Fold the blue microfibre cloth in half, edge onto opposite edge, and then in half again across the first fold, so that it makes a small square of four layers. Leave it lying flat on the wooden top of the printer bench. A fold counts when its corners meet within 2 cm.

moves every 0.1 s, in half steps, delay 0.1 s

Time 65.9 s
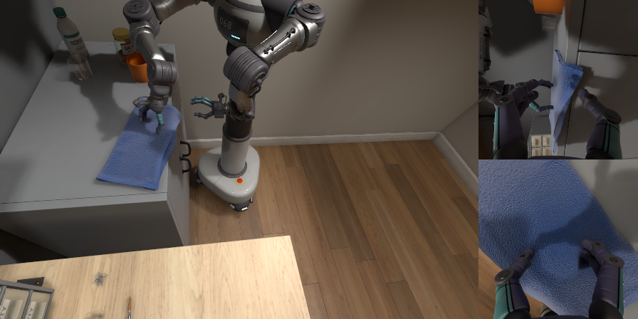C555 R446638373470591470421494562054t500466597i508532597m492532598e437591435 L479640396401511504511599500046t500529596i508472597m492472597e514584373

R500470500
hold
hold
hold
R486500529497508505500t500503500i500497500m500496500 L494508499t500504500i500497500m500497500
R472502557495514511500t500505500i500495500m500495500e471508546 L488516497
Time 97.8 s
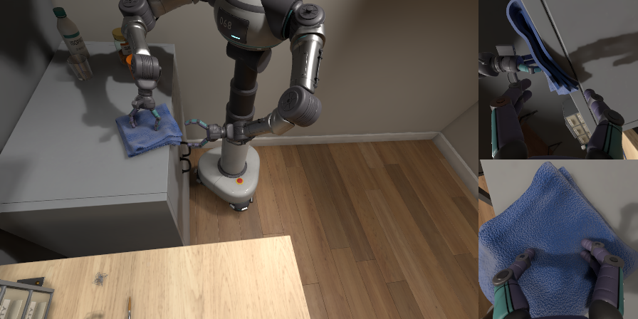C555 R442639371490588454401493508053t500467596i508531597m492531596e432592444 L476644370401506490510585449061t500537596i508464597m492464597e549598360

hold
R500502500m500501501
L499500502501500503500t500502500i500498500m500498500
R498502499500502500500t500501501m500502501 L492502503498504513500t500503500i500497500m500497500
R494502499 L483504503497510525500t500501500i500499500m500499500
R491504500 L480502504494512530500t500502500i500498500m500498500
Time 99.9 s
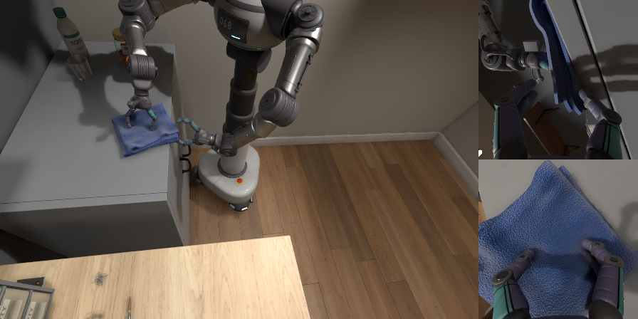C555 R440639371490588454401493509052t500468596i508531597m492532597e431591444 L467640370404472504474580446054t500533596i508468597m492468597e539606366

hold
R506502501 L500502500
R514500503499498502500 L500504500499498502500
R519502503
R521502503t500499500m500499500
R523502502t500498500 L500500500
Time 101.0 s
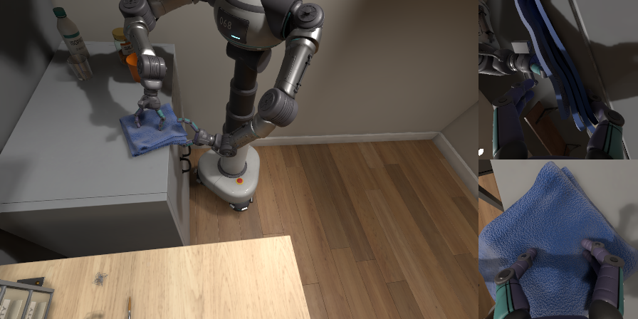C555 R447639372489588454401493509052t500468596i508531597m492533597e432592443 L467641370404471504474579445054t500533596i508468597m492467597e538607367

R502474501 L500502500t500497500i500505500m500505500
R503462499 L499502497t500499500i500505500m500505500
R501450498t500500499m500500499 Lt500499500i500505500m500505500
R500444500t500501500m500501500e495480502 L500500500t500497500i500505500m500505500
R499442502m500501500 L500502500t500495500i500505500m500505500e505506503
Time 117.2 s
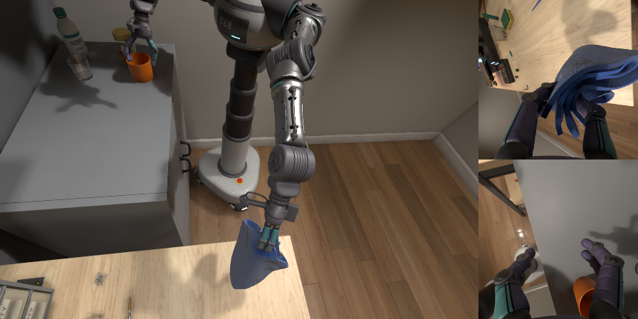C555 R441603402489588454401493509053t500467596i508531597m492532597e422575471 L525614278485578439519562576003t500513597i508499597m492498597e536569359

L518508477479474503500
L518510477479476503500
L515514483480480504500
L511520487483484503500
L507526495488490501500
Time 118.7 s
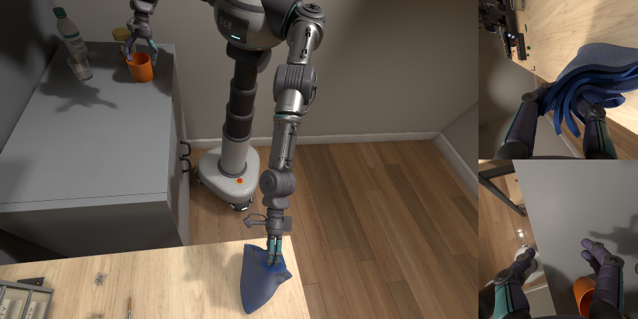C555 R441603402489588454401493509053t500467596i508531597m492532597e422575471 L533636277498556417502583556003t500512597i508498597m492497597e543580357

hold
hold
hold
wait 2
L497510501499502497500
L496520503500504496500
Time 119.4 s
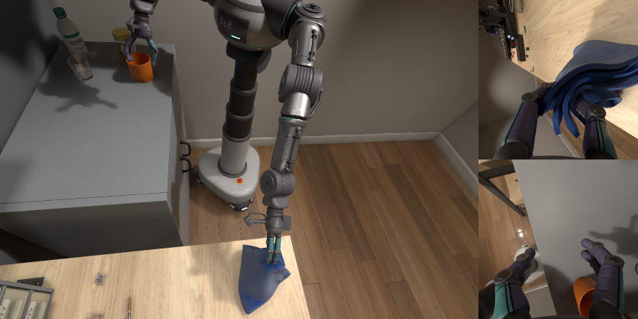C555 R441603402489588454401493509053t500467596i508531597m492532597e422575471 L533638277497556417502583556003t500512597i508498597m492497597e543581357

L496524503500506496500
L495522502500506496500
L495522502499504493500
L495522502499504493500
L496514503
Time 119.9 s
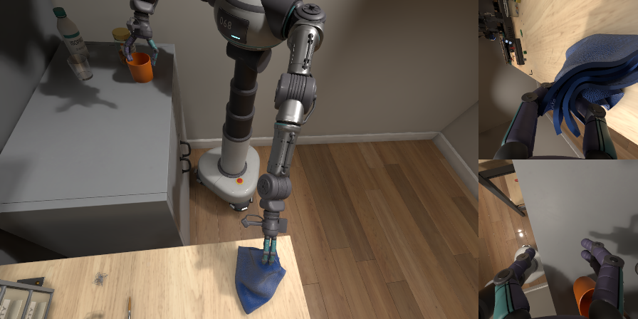C555 R441603402489588454401493509053t500467596i508531597m492532597e422575471 L532643278496556417509583555003t500512597i508498597m492497597e542587358

hold
hold
L500498500
hold
L504502502
L512512512496500500500e529492492
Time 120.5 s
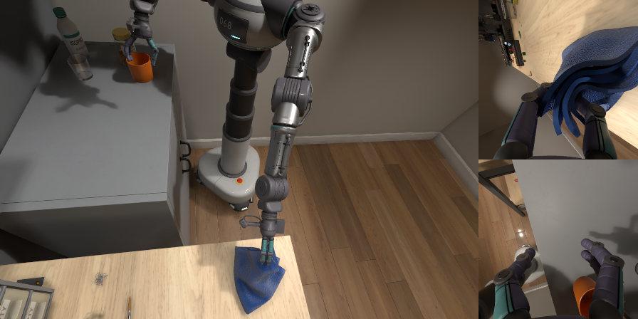C555 R441603402489588454401493509053t500467596i508531597m492532597e422575471 L532645278496556417511583555003t500512597i508498597m492497597e541589359

L513518524488502503500
L507518530481504506500
L507520532481506506500
L510524534481506506500
L514526536481504506500
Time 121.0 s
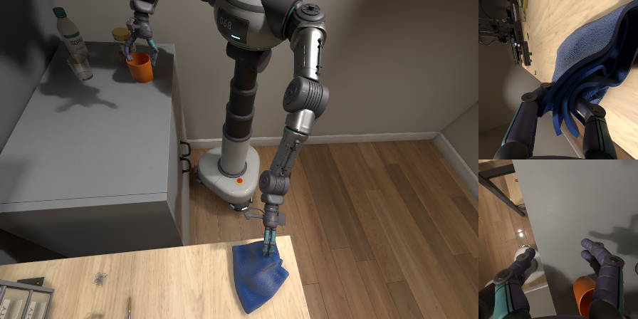C555 R441603402489588454401493509053t500467596i508531597m492532597e422575471 L535651286491543410509590542003t500512597i508498597m492497597e551589357

L514524536482504505500
L515522534482506505500
L515522532484506506500t500473483
L514522531484504506500
L514522531484504506500
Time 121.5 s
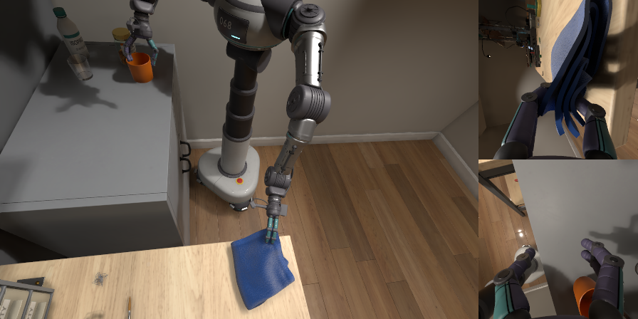C555 R441603402489588454401493509053t500467596i508531597m492532597e422575471 L539657295485527405505596527003t500511597i508497597m492497597e554596359

L514522531484504506500
L514522527485504504500
L512522521486504502500
L509522518488504501500
L506522516490502502500
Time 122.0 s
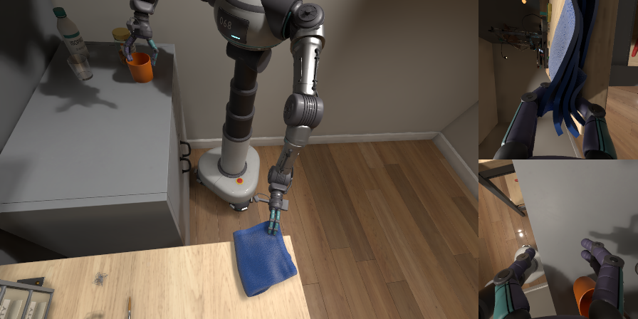C555 R441603402489588454401493509053t500467596i508531597m492532597e422575471 L542662301481515403503599514003t500511597i508497598m492497597e554603363

L504516511492502503500
hold
L502502501500500500500
hold
hold
L498488495505498498500
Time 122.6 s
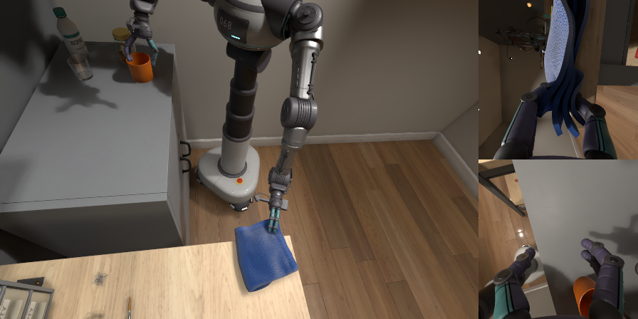C555 R441603402489588454401493509053t500467596i508531597m492532597e422575471 L542665303480510403502599510003t500511597i508497598m492497597e554610366

L491472487514494498500
L489460481519492498500
L488456479520494496500
L487458480520494496500
L486460480521492497500
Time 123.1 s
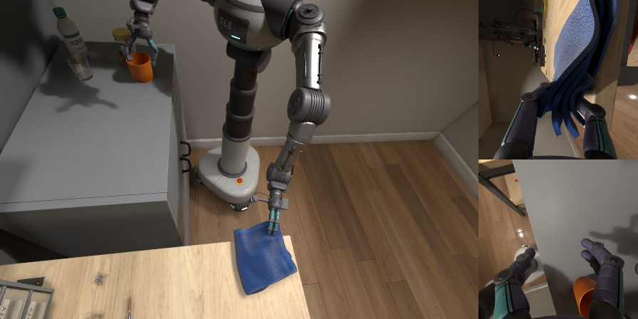C555 R441603402489588454401493509053t500467596i508531597m492532597e422575471 L540657299485525404504597524003t500511597i508497597m492497597e555596359

L482462478521492497500
L479464479519490498500
L477464478519490498500
L476464477521490499500
L476466477521490499500
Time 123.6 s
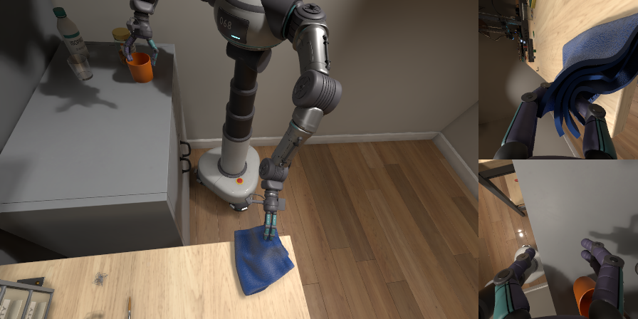C555 R441603402489588454401493509053t500467596i508531597m492532597e422575471 L534646292495545411502590545003t500511597i508498597m492497597e553580355

L477466478519490498500
L484474483513494500500
L493488492
L498496499502498501500
hold
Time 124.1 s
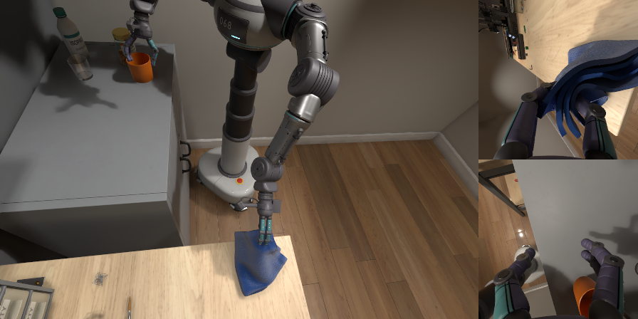C555 R441603402489588454401493509053t500467596i508531597m492532597e422575471 L530641289499553415501585553003t500512597i508498597m492497597e549576355

hold
hold
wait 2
L490498502500496500500
L480496504500490500500
L476494504500488500500e479504503
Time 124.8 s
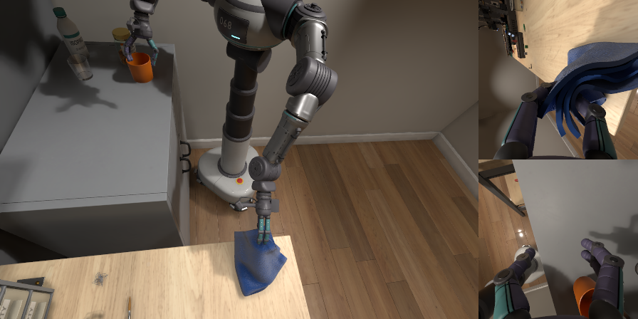C555 R441603402489588454401493509053t500467596i508531597m492532597e422575471 L529641289502553415499585553003t500512597i508498597m492497597e548576356

L475494506500488500500
L475494506498488499500
L478494505498488499500
L488496503
L495498502
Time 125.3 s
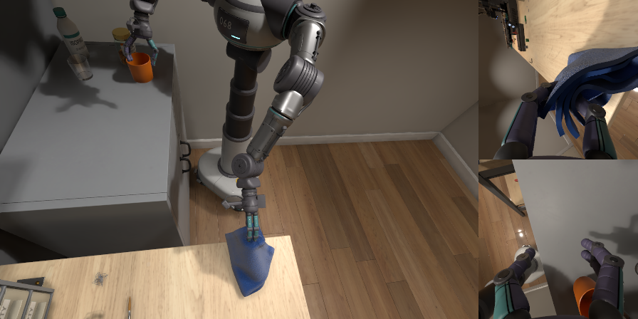C555 R441603402489588454401493509053t500467596i508531597m492532597e422575471 L523640290511553416494585552003t500512597i508498597m492497597e542577357

hold
hold
hold
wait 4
L517482493505490512500
L529464485508482524500
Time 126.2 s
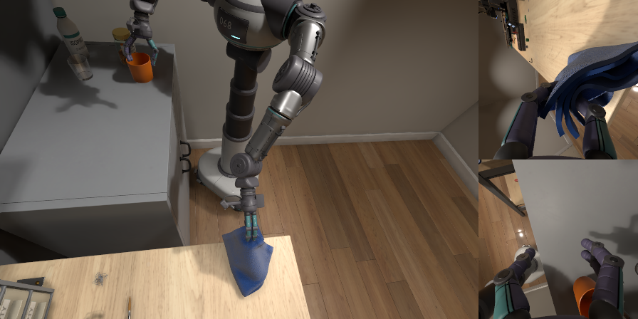C555 R441603402489588454401493509053t500467596i508531597m492532597e422575471 L524639290512554417490584553003t500512597i508498597m492497597e542576357

L534456485509478527500
L534456485509478527500
L532456485509480527500
L532456485509480527500
L533458483509478527500
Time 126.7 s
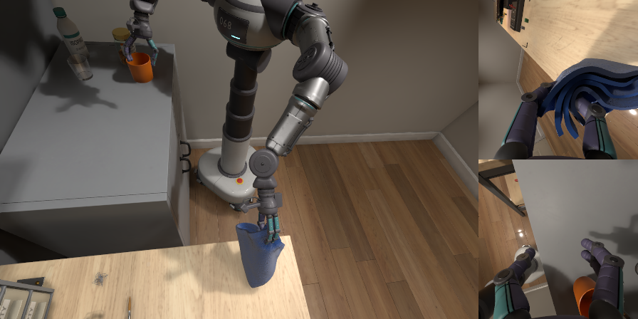C555 R441603402489588454401493509053t500467596i508531597m492532597e422575471 L533627286512564424459573555003t500511597i508498597m492497597e552567356

L534462481508480524500
L533470474500490509500
L534480468493500492500
L534490463487508480500
L531496459484512474500
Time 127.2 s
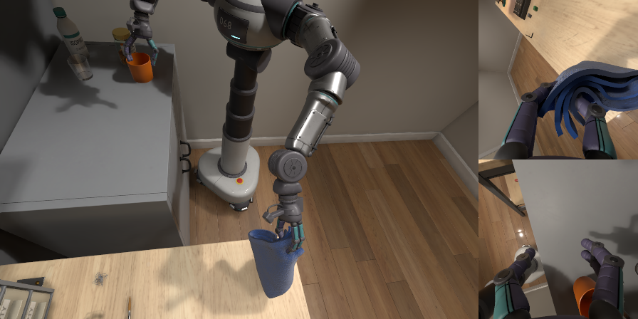C555 R441603402489588454401493509053t500467596i508531597m492532597e422575471 L541620279514565425451571551003t500511597i508498597m492497597e556566356

L528502460483514472500
L525508468483514472500
L519518480486516473500
L511528492489520472500
L506536501492520471500
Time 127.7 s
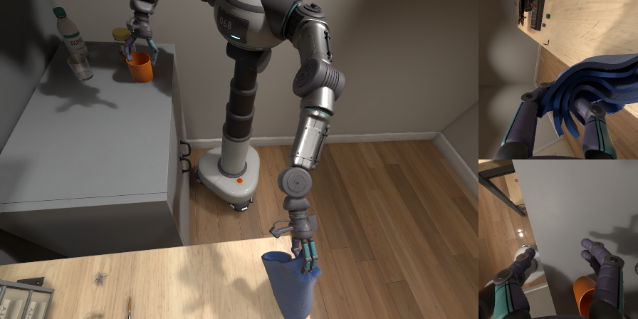C555 R441603402489588454401493509053t500467596i508531597m492532597e422575471 L548623270518549415479587545003t500511597i508497597m492497597e552576355

L505542504492520471500
L502542505491520473500
L504542506491520473500
L504540506492520471500
L502538505493520474500
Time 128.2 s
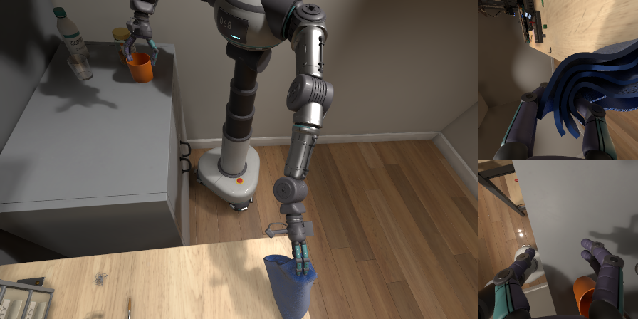C555 R441603402489588454401493509053t500467596i508531597m492532597e422575471 L549634272512538408510591539003t500511597i508497597m492497597e551586356

L501524503496512485500
hold
hold
hold
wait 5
L515504510502496505500
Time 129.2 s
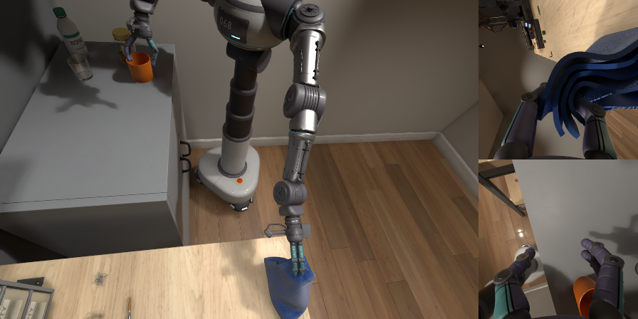C555 R441603402489588454401493509053t500467596i508531597m492532597e422575471 L549638272509535407522591536003t500511596i508497597m492497597e551593358

L531508519502490514500
L533512523502488519500
L531518524502488519500
L529524523503486517500
L530526521503486517500
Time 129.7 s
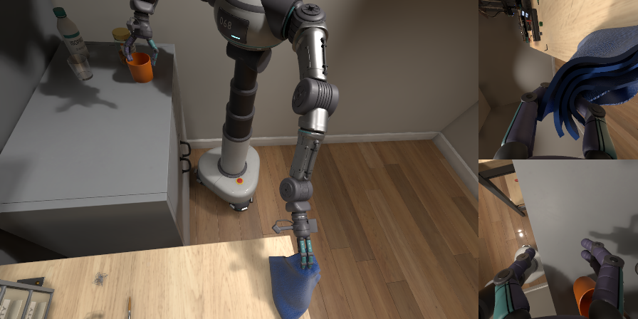C555 R441603402489588454401493509053t500467596i508531597m492532597e422575471 L555641276512538408507592539003t500511597i508497597m492497597e556588357

L528530520502486519500
L528530520502486519500
L521530521503488517500
L516528521501488516500
L503526521497492510500
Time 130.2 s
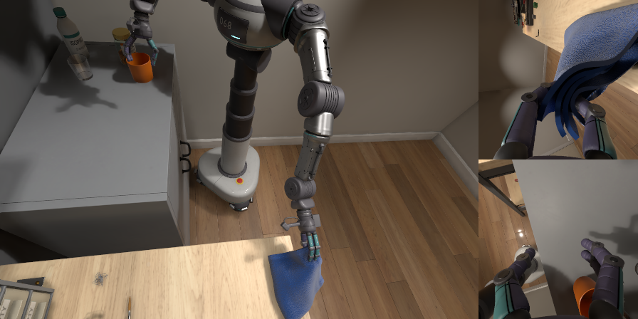C555 R441603402489588454401493509053t500467596i508531597m492532597e422575471 L562649282517542411487591540003t500511597i508497597m492497597e560590357

L489524522492496503500
L481524522489498499500
L480522519490498497500
L488512512494498499500
L496504505
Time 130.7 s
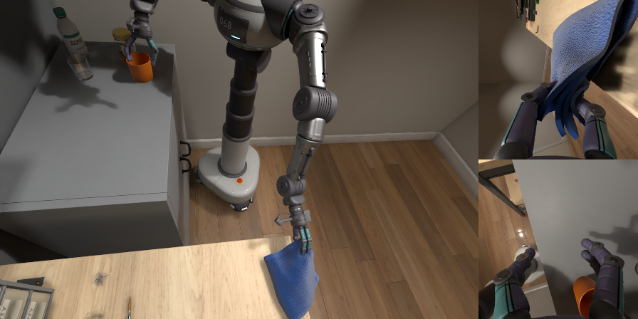C555 R441603402489588454401493509053t500467596i508531597m492532597e422575471 L560656288520537409482593534003t500511597i508497597m492497597e557595359

hold
hold
hold
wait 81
L488504512490500493500
L475508523481502489500
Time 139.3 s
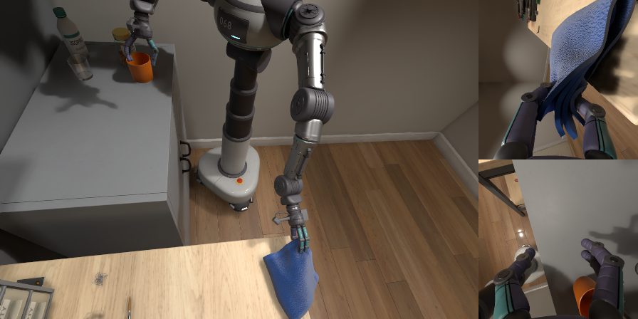C555 R441603402489588454401493509053t500467596i508531597m492532597e422575471 L559657288520536409482593533003t500511597i508497597m492497597e557596359

L468510529478502487500
L469510527478502487500
L468508524481500489500
L464504523485500490500
L462502519487498491500
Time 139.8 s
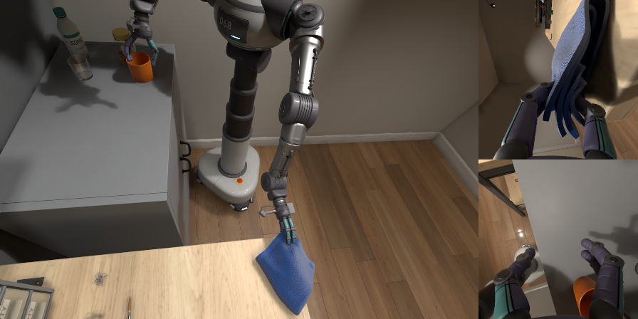C555 R441603402489588454401493509053t500467596i508531597m492532597e422575471 L552659295522516404494599515003t500511596i508497598m492496597e550604363

L465502516487498494500
L479500512493498496500
hold
hold
hold
